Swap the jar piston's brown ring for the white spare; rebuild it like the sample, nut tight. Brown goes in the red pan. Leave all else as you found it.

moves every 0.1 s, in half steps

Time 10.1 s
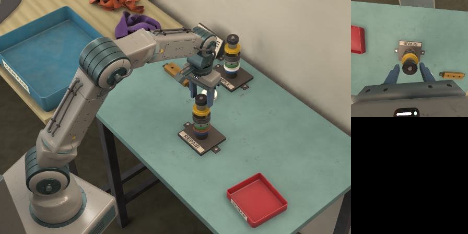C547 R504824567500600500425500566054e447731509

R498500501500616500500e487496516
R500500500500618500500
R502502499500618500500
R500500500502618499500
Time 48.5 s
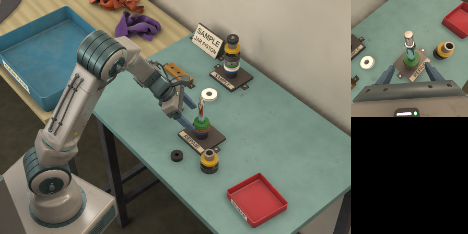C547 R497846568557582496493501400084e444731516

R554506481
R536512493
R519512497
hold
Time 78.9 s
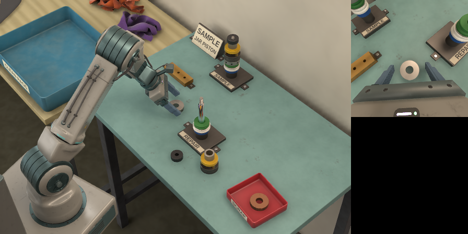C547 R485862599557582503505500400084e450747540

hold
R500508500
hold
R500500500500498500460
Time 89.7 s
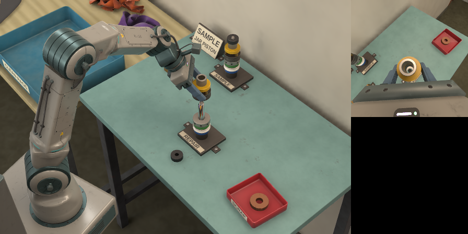C547 R506814566557582495490500400058e427722507

R498512501
R497508500
hold
hold
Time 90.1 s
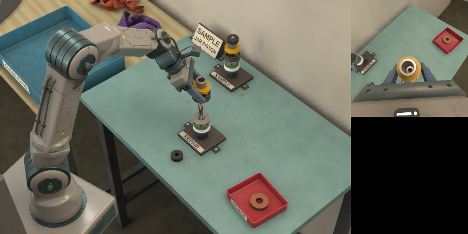C547 R506817566557582495490500400058e429723508

R499496498
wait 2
R499506498
R499518498
R498530501
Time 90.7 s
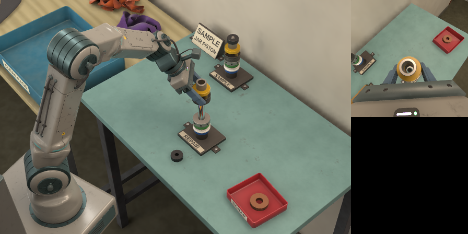C547 R506820566557582495490500400058e430723508

R498534501
R498538501
R497540500e528514508
R500544500e529516510
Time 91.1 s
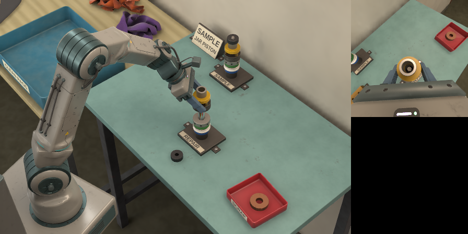C547 R506827566557582494490500400058e434725510

R499548498
R498548501
R498546501
R497536500
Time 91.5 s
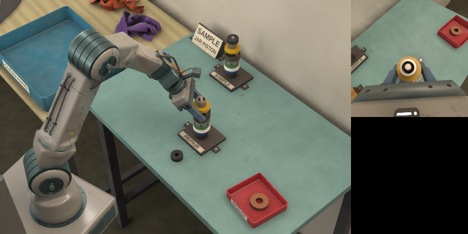C547 R506838566557582494490500400058e440729514

R499526498
R499512498
hold
hold
R500506500501500502527
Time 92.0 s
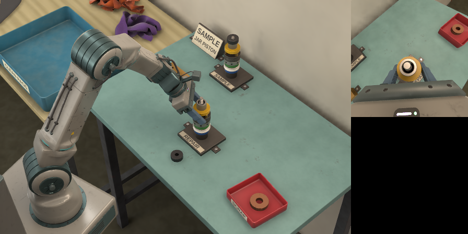C547 R506840566557582494490500400057e441730515

hold
hold
hold
R494500499500498500478
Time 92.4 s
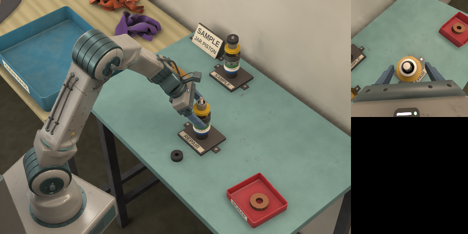C547 R506841566557582495490500400084e442730515

R483500501500498503500
R461500504501496510500
R429502505500494518500
R402504504500490526500
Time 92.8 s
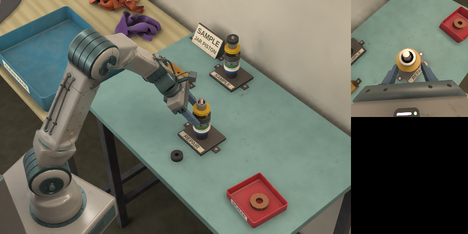C547 R499841566552586496493500400062e439728514

R383506503500488528500
R379510499502488530500
R386516491500488528500
R401518481499490527500e482488476
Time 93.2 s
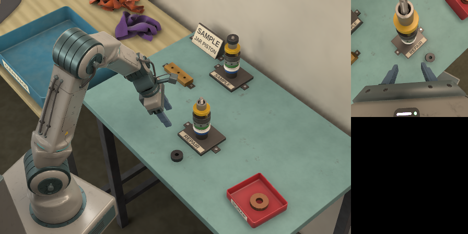C547 R478843567537593500500501400062e431724510

R433522467498492523500
R472528453499494521500
R515534440498492523500
R549538433498490525500
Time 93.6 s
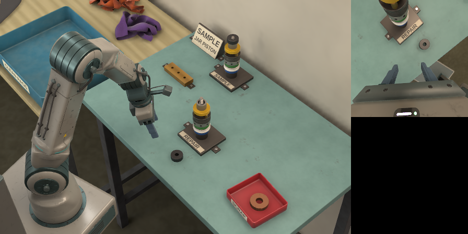C547 R468848558520598501506500400062e433724504

R571540436497490528500
R575542443498490525500
R558538460498492520500
R536532475497494513500
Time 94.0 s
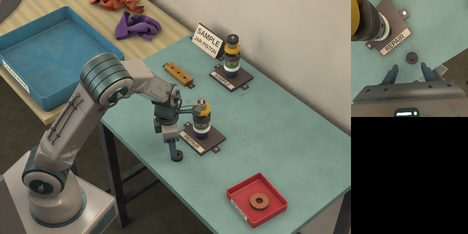C547 R481856547503600501513501401062e451732494

R515524490
R506518498
R500510500500500500500
hold
